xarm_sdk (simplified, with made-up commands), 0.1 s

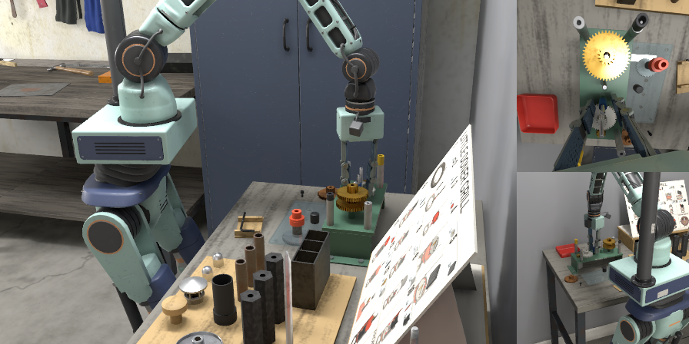R 518 -27 108, 0 0 -100, -99 -16 0, 37. Base. Camera 490 -1288 672, -15 91 -38, 99 14 -5
arm.set_servo_cartesian([517.8, -26.8, 107.9, 179.9, 0.1, -80.9])
arm.set_gripper_position(229)
base.move(0.0, 0.0, 0.0)

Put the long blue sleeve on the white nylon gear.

arm.set_servo_cartesian([517.8, -26.5, 106.3, 180.0, 0.1, -81.0])
arm.set_gripper_position(1)
base.move(-0.2, 0.1, 0.0)
